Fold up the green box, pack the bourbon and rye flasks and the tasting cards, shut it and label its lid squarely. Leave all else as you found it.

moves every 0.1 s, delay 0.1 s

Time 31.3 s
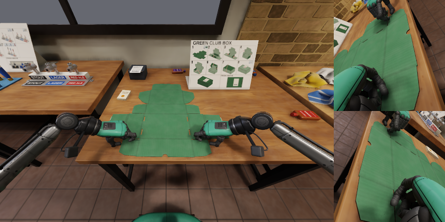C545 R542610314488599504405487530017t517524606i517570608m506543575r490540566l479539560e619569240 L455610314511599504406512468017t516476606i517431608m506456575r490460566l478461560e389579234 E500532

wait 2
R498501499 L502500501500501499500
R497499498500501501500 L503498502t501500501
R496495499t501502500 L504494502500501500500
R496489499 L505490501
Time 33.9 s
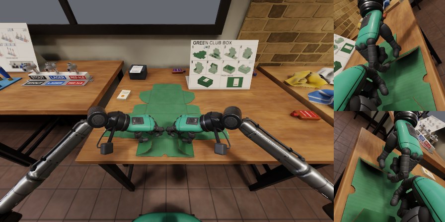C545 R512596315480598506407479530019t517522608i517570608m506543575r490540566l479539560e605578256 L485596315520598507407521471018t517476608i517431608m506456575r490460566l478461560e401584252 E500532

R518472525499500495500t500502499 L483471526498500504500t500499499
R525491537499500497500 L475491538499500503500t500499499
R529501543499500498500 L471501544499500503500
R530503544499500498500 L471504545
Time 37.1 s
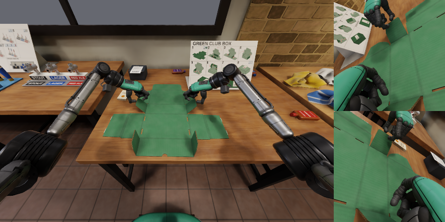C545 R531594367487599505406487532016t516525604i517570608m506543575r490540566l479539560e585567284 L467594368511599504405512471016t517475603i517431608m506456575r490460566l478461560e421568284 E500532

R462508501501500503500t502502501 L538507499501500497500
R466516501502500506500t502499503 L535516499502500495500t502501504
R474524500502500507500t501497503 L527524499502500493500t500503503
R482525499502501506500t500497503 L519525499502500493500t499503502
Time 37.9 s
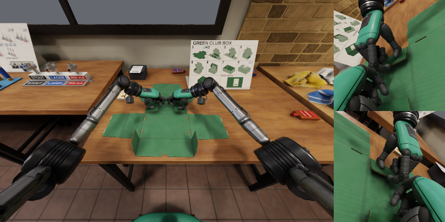C545 R512607367476597508408474531016t518525607i517570608m506543575r490540566l479539560e577575282 L486607367523597507407524471016t518475606i517431608m506456575r490460566l478461560e428576281 E500532

R501481499499500498500t499498501 L499480500499500502500
R503459500498500496500t499498501 L498458500499500504500t499502501
R507446498498500495500 L494446498499500504500
R512450493498500495500t500501499 L486450494499500504500t500500499
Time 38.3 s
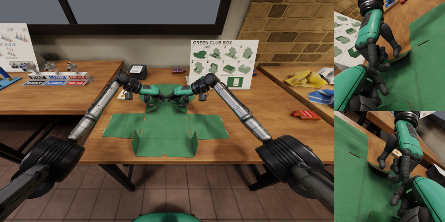C545 R513596367480598507408479532018t517523608i517570608m506543575r490540566l479539560e579569284 L485596367519598506406520471018t517477607i517431608m506456575r490460566l478461560e426571284 E500532

R527469488499500495500 L471469489499500504500t500499499
R542489483499500496500 L457489485499500504500e470498489
R550501480498500498500 L450501483498500503500e466502483
R551503480499500498500 L449503482498500502500
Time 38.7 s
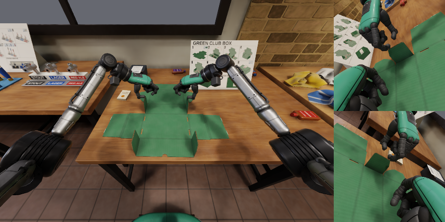C545 R524585362486599505407485532017t517524607i517570608m506543575r490540566l479539560e586567283 L474585363514599505406515471018t517476606i517431608m506456575r490460566l478461560e419569282 E500532

R550506479499499498500e533500476 L450506480498501502500
R549508478499498499500 L451508480499502502500
R547514477499497499500 L452514479499503501500
R544520476499496500500 L454521478499504500500
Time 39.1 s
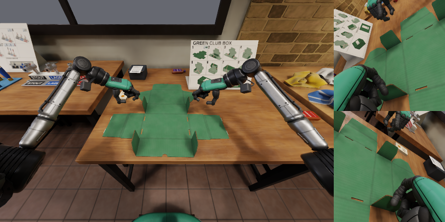C545 R546587353488599505406487531017t517524607i517570608m506543575r490540566l479539560e601568272 L452587354511599504405512472017t517476606i517431608m506456575r490460566l478461560e406571273 E500532

R542525475499495501500 L457525477500505500500
R539527476500494501500 L460526478500506500500
R530530481500495501500 L470529483500505500500
R519531488 L481531489499503500500
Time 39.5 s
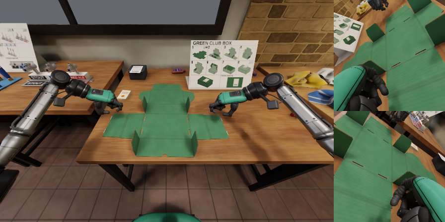C545 R565599342487599504404487523017t517524607i517570608m506543575r490540566l479539560e611570257 L432598344512599503403512479017t517476606i517431608m506456575r490460566l478461560e396574260 E500532

R509530495 L490530495
R503524499 L497524499
R500514500 L500514500
hold
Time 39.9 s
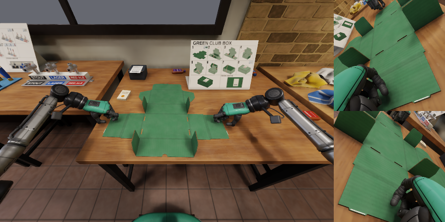C545 R569609340486599503404486522017t517524607i517570608m506543575r490540566l479539560e611572255 L429609342512599502403512481017t517476606i517431608m506456575r490460566l478461560e396576258 E500532

hold
R499502500 L501501500500500500500
hold
hold
R496501501500499500500 L504501500t501500501
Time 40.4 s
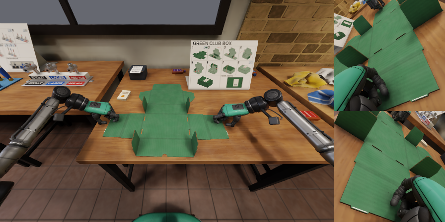C545 R569610340487599503403487522017t517525606i517570608m506543575r490540566l479539560e611572255 L429610342512599502403512481017t516476606i517431608m506456575r490460566l478461560e396576258 E500532

R492500502t500499501 L508501500
R491500502 L508500500
R492500501 L507500500
R493498500 L505497500
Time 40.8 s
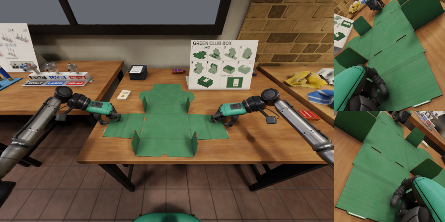C545 R566610340487599503403487522018t517524607i517570608m506543575r490540566l479539560e610573256 L431610342512599502403512481017t517476607i517431608m506456575r490460566l478461560e397577258 E500532

R494495500 L504493500
R494491500t501501500 L505489500
R494487500t501503499 L506487500
R492483500t501504498 L508483500t501497498
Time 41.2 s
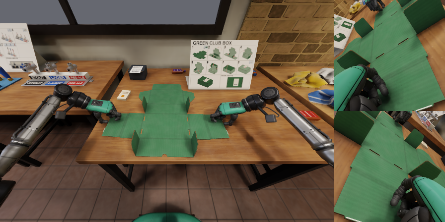C545 R565607340487599503403487522021t516521609i517570608m506543575r490540566l479539560e610573256 L432607342511599502403512481020t517478609i517431608m506456575r490460566l478461560e397576258 E500532

R490481500t501505497 L510479500t501496497
R487480500t501507496 L515478500t501495496
R482479500t501508496e500494506 L519479500t501494497
R475479500 L526481500t501494497
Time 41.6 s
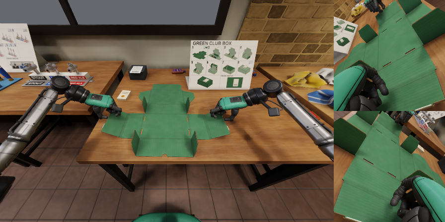C545 R562599341488599503403487522021t516520607i517570608m506543575r490540566l479539560e610571258 L435598342511599503403512481020t517479607i517431608m506456575r490460566l478461560e396575260 E500532

R468480500t502509497 L532483500t501494498
R464486501 L536488500t501494499
R463492501 L537494500t501496501
R462499501t502503501 L537501500
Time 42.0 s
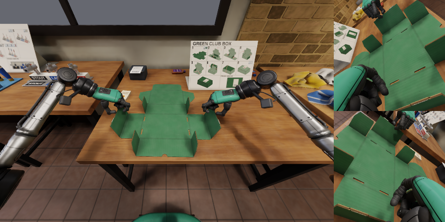C545 R548591341487599503403487522013t517528603i517570608m506543575r490540566l479539560e607570264 L450591342511599502403512481014t518472603i517431608m506456575r490460566l478461560e400575265 E500532

R462505501t501501502 L536506499t500500502
R465511501500500500500t501499502 L534513499t499501502
R468516500t500498502 L530518499t499502502
R475520500t500497502 L523520499t499503502
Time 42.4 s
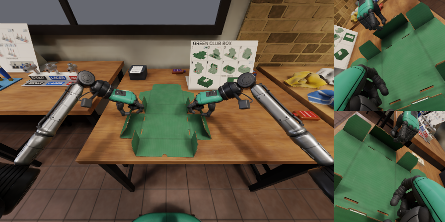C545 R533595341487599503403487522013t518528605i517570608m506543575r490540566l479539560e601574267 L464596341512599502403512481013t517472605i517431608m506456575r490460566l478461560e406578266 E500532

R481521500t500497502 L517520500t499503502
R488520500t499497502 L512519500t500503502
R491517500t499497501 L508517500t500503502
R496510500 L504510500t500503501
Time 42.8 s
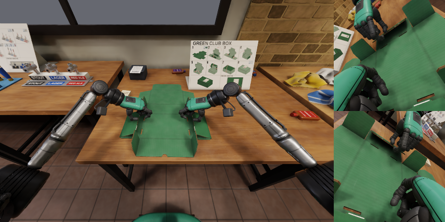C545 R527604341487599503403487522016t517525607i517570608m506543575r490540566l479539560e597577267 L470604341512599502403512481016t517475607i517431608m506456575r490460566l478461560e409581266 E500532

R497501499t499498501 L505502499
R489483496500500499500 L522493496500501502500
R481467491500500498500 L542486492500504504500
R489462480 L548485487500508507500
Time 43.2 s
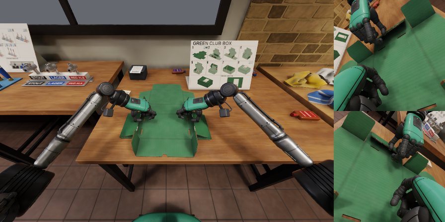C545 R522597339489599503403488522018t517523608i517570608m506543575r490540566l479539560e596576269 L479602340509600502402509483018t517477607i517431608m506456575r490460566l478461560e413581269 E500532

R503467468501499499500t500500499 L543489483499511510500
R511477460506497497500t500501499 L526494487499508507500t500499499
R511488456511495495500
R509498457513494494500 L499500499500501500500
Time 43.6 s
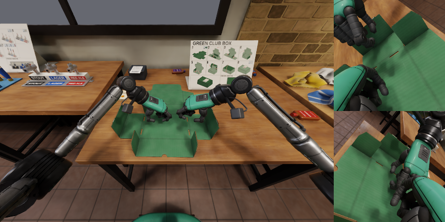C545 R525587323493599512402491517017t517524607i517570608m506543575r490540566l479539560e606573262 L490599335499600500400499494018t517476607i517431608m506456575r490460566l478461560e419579275 E500532

R507504460514493493500
R507506462514493492500 L500500500
R507505465513494493500
R504503477508496496500
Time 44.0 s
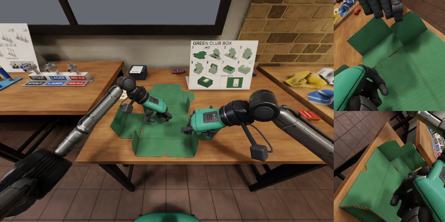C545 R528589308501595532400499507017t517524607i517570608m506543575r490540566l479539560e617568248 L490599335499600500400499494018t517476606i517431608m506456575r490460566l478461560e419579275 E500532

hold
hold
hold
hold
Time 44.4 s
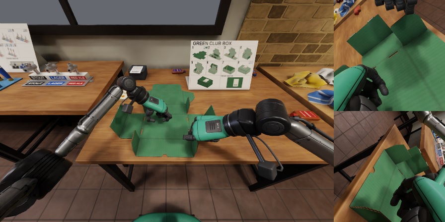C545 R529589306502594534400500505017t517524607i517570608m506543575r490540566l479539560e618567246 L491599335499600500400499494018t517476606i517431608m506456575r490460566l478461560e419579275 E500532

hold
R501500499 L500499499
hold
L501500500
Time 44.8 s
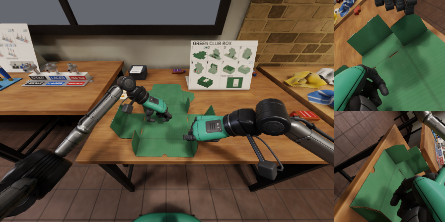C545 R529589306502594534400500505017t517524607i517570608m506543575r490540566l479539560e618567246 L491599335499600500400499494018t517476606i517431608m506456575r490460566l478461560e419579275 E500532

hold
hold
hold
R500509499t501505500i500495500 L500500499t499505500i499494500
R500517499 L500502499t498511503i498489503
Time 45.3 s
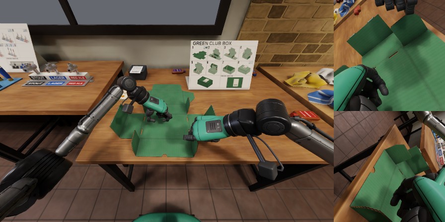C545 R529590306501594534400500505017t517524607i517570608m506543575r490540566l479539560e619567245 L491599335499600500400499494018t517476606i517431608m506456575r490460566l478461560e419579275 E500532

R500521500i500495500 L500503500t498514511i498485512
R500519500i500495500 L500502500t499512513i499488512
R500512500t500501500i501495500 L500502500t499507509
Rt500502500i501495500 L500502500t500503503
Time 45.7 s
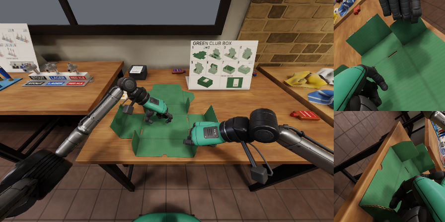C545 R529597306501594534400500505009t518529607i518564608m506543573r490540566l479539560e619568243 L491600335499600500400499494040t515491617i515414619m506456575r490460566l478461560e419580275 E500532

Rt500503500i501495500 L499503500t499500501
Rt500504500i500495500 L500503500t501500500
Rt500504500i500495500 L500502500
Rt500504500i500495500 L500502500
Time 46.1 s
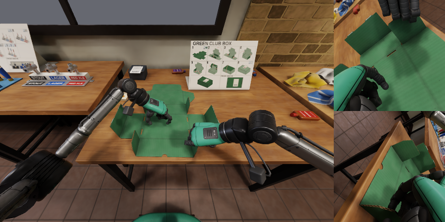C545 R529597306501594534400499505002t517533607i518557608m506543571r490540566l479539560e619568243 L491602335499600500400499494043t515493620i515413621m506456575r490460566l478461560e419580274 E500532

Ri501495500 L500502500
Rt500503499i500500499 L500503500
Rt500499499i500499499 L500504500
Rt501503497i501495497m500501500r500500499l500500499 L500505500
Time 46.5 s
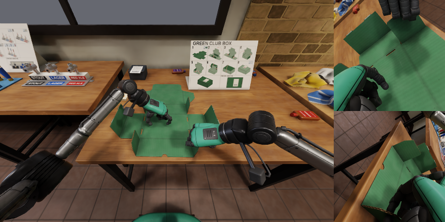C545 R529598306501594534400500505000t517536607i519554608m506543574r490540566l479539560e619568243 L491603335499600500400499494044t516493620i515413621m506456575r490460566l478461560e419581274 E500532

Rt501510494i502489494m500500497r500500497l500500497 L500509500
Rt502516491i503485490 L500512500
Rm500500497r500500497l501500497 L500513499
Rt502516491i503486491m500500497r500500497 L500513499
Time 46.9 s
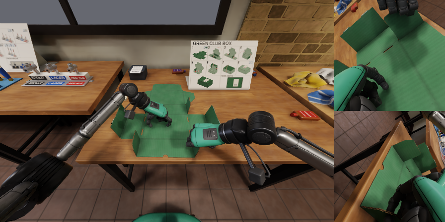C545 R529598306501594534400500505000t518536606i520551607m506544572r490540563l479539557e619568243 L491606335500600500400500494044t516494620i515413621m506456575r490460566l478461560e419582273 E500532

Ri503486490m500500497r500500497l501501498 L499514499t499500500
R500500501m500500497r500500497l500501498 L499514500
R500496506497500500500m500500497r500500497l500500498 Li500499501
R500491510495500500500m500500497l500500498 Lt499500501
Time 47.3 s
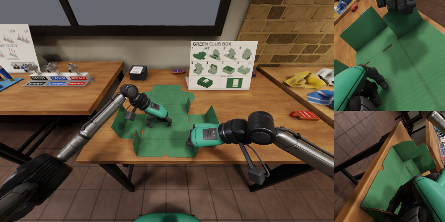C544 R529598306501594534400499505000t517537606i519551608m506544569r491540560l479540555e619568244 L491607336499600501400499494044t515494620i515413620m506456575r490460566l478461560e419582274 E500532

R500489514494500500500m500500497r500501498l500501498
R500489516493500500500
R499489521492500500500i504485488m500500497r499501499l500501499
R499489525491500500500 Li501500502
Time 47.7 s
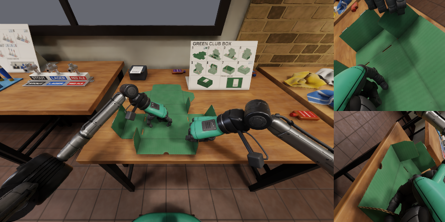C545 R529595311501597524400500504000t517537606i519551608m506544565r491541558l479541552e613571253 L491606336499600502400499494044t516493620i514412620m506456575r490460566l478461560e419582274 E500532

R499489527490500500500m500501498r499501499l500501499
R499492529489500500500 Lt498502501
R499497529489500500500 Li503500501
R499501529490501500500t502516490r500502499 Li503501501
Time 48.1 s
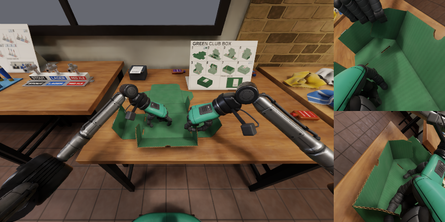C545 R528592320500599511400500504000t518537606i519551608m506545563r490542557l478542551e607573262 L491606336500600502400500494043t515492620i513411621m506456575r490460566l478461560e419582273 E500532

R499507528490501500500 Lt497503501
R499510526490500501500 Li503502500
R500509517494500500500 Lt497504500
R500505508 Li503503500
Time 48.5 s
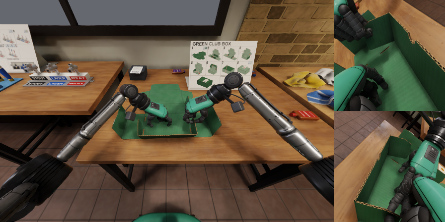C544 R528594330499600495400499504000t517537606i519551608m506545562r490543556l478542551e598573272 L491607336500600502400500494043t514492620i514411621m506456575r490460566l478461560e419582274 E500532

R500503503500501499500 Lt498504500
Lt500503500
R499499502500500500500
Li503503501
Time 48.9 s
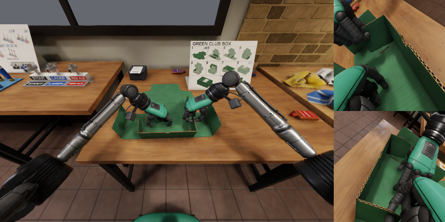C544 R528595331499600493400500504000t517537606i519551608m506545562r490543556l478542551e597573273 L491607336500600502400500494044t514493619i515411621m506456575r490460566l478461560e419582273 E500532

Li502504501
Lt500502500
R500502503t503513492i503487490
Rt501506497i501494496 Li502504502
Rt500499500i500501500 Lt500501501i502505502
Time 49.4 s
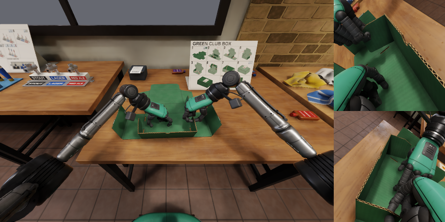C544 R528595331499600493400499504000t517537606i519551608m506545562r490543556l478542551e597573273 L491607336501600502400501494044t514493619i515412621m506456575r490460566l478461560e419582273 E500532

Rt500499500
Rt500498500i500502500 Lt501500500
Rt500498500i500502500
Rt500494501i499509500m500499503r500498502l500499502
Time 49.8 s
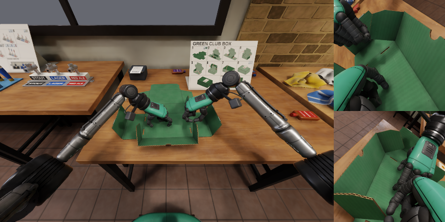C545 R528595332499600493400500504000t517535606i519553608m506545562r490543556l478542551e597573272 L491607336502600502400502494044t515493619i515412621m506456575r490460566l478461560e419582273 E500532

Rt500490501i498513500m500498507r500499504 Lt501499501i502506501
Rt499486501i498516500m500498507r500497504l501498505
Rt498487501i498515499m500499507r500499505l500499503 Lt501498500i502506500
Ri499510500m500500505r500500504 Lt500498500i502507500
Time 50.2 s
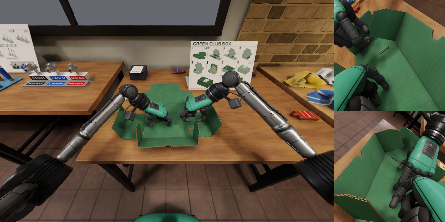C544 R528595332499600493400500504021t516520607i517571608m506543571r490540561l478540555e597573273 L491607336501600502400501494043t515492619i515411621m506456575r490460566l478461560e419582273 E500532

Rt500498499r500500504l501498503
Ri500501500r500500502l501499503 Lt499498500
Rr500500502 Li501509501
R500500501m500500501r500500502l500500502
R501492502501500501500
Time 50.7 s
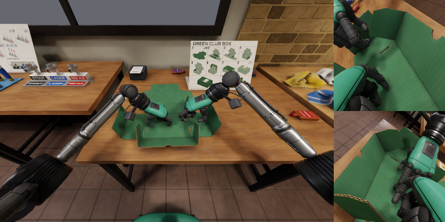C545 R528595331499600493400500504026t516518606i516575608m506543574r490541565l479539558e597573272 L491607336501600502400501494043t514492619i515411621m506456575r490460566l478461560e419582273 E500532

R502483503503501502500 Lt499498500i502510501
R507479504505501503500 Li502510500
R512480505506500504500 Lt498497500
R517487505506500506500 Li502511500
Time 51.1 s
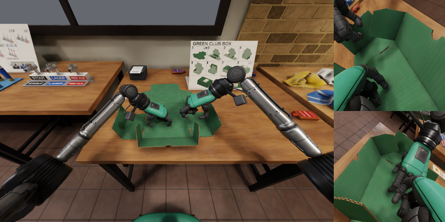C545 R529589332497600498400497505026t516518606i516575608m506543574r490540566l478539560e599571272 L491607336501600502400501494043t514492619i515411621m506456575r490460566l478461560e419582273 E500532

R521496505506501507500
R524502506506501508500
R525505506506500508500
R525506506505500508500
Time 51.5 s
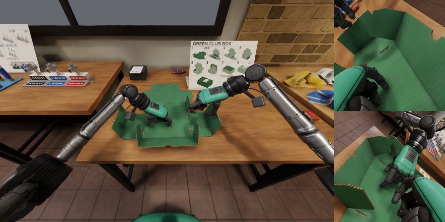C544 R539585335485599509401485505026t516518606i516575608m506543574r490540566l478539560e606572264 L491607336500600502400500494042t514491619i515412621m506456575r490460566l478461560e419582273 E500532

R525505506505500508500
R524505506505500508500 Li501510501
R524505506505501508500
R516504504504501505500
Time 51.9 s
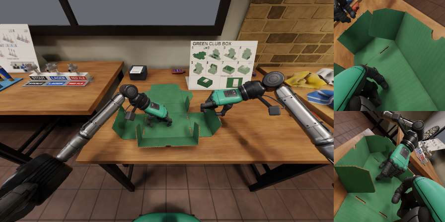C544 R549587337474595517404473503026t516518606i516575608m506543574r490540566l478539560e610573256 L491607336500600502400501494042t514491619i515413621m506456575r490460566l478461560e419582273 E500532

Lt499499500
R500501502
hold
Lt499500500
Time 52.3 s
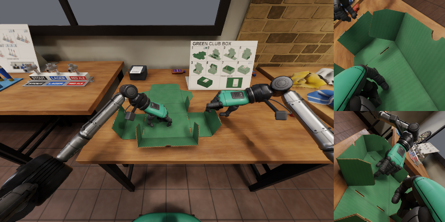C544 R552587337471594520405470503026t516518606i516575608m506543574r490540566l478539560e610574255 L491607336501600502400501494040t513490619i515414621m506456575r490460566l478461560e419582273 E500532

hold
R500502502 Lt499501500i502508500
R499502503
R499502503
hold
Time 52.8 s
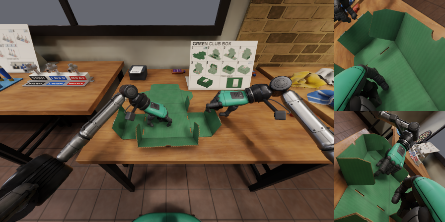C545 R552588338471594519405470503026t516518606i516575608m506543574r490540566l478539560e610574256 L491607336501600502400501494041t513491619i515414621m506456575r490460566l478461560e419582273 E500532

Li501507501
hold
R499503501t500503500i500497500 Li502506501
R499510501t500505500i500495500 Li502506501
R499518502t501504500
R500521502i501495500 Li502506501
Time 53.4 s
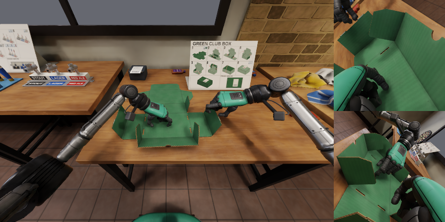C544 R552590338471594520405470503019t516523606i517571608m506543574r490540566l478539560e610575255 L491607336501600502400501494041t513491619i515414621m506456575r490460566l478461560e419582273 E500532

R499525501499499500500i501495500 Li502505501
R498524501t502498503i501495500
Rt502496505i500495500
Rt500502501i500495500 Lt500501500
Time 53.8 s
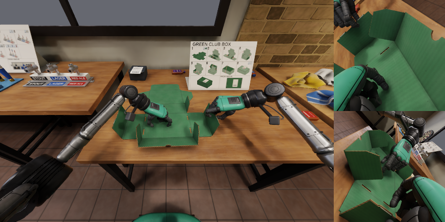C545 R552597338471594519405470502012t517527606i518566608m506543574r490540566l478539560e609576254 L491607336501600502400502494040t513490619i515414621m506456575r490460566l478461560e419582273 E500532

Rt500504500i500495500
Ri500495500 Li501505501
Rt500499500i500495500 Li501504501
Ri500495500
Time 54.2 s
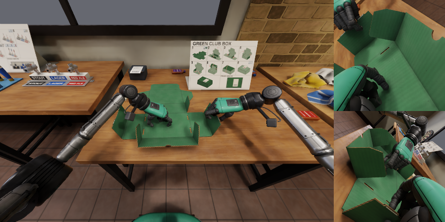C545 R552597338471594519405470502007t517529607i518559608m506543575r490540566l478539560e609576254 L491607336502600502400502494041t513491618i515414621m506456575r490460566l478461560e419582273 E500532

Ri500495500
Ri500495500
Ri500497500 Lt500500501
Rt501505499i501496498m500500499r500500499l500501499
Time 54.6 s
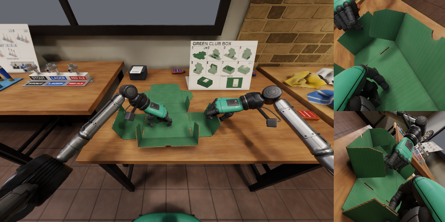C545 R552597338471594519405470502006t517528606i519554608m506543574r490540566l478539560e609576254 L491607336502600502400502494041t513491618i515414621m506456575r490460566l478461560e419582273 E500532

Rt500503500i500498499m500501500r500500499l500501500 Li501503501
Rt500502500
R498499502t501506497i501495497m500500498r500500499l501500499
R495493502499501496500t501512494i502489493m500500497r500500497l501500497
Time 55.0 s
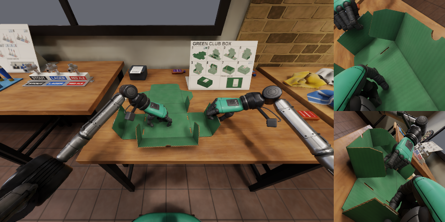C544 R552597338471594519405470502003t517530607i519552607m507544574r490540566l478539559e609576254 L491607336501600502400501494040t513490619i515413621m506456575r490460566l478461560e419582273 E500532

R490487502499502492500t502515492i503488492 Lt500501500
R483482502499502489500t501514491m500500497r500500497l501500497
R477479502499502487500r500500497
R472480503498503486500m500500497l500500498 Li502502501
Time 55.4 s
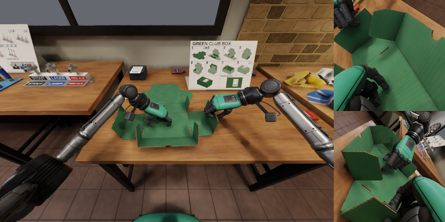C544 R549592338481596519402480504000t518532608i520547605m506546574r490540562l479539556e609574258 L491607336501600502400501494041t513491619i515414621m506456575r490460566l478461560e419582273 E500532

R468482503498504486500r500500497l500500498
R465486503499503486500i502491492m500499496l500500498
R463490503499503486500m500499496r500501497l500501498 Li502501501
R463494504498504486500
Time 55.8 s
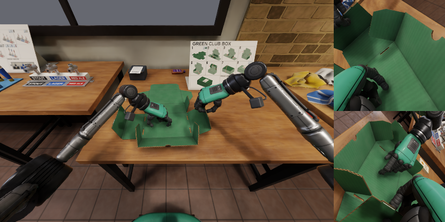C544 R537584338507598517400506508002t518532609i520549607m506549570r490540559l479540553e601568273 L491607336501600502400501494041t513491618i515414621m506456575r490460566l478461560e419582273 E500532

R467498505499504487500i503487489m500500498l500501499
R479500505499502492500t502512491m500499498r500501499l500501499
Li502501502
R498503504500501501500
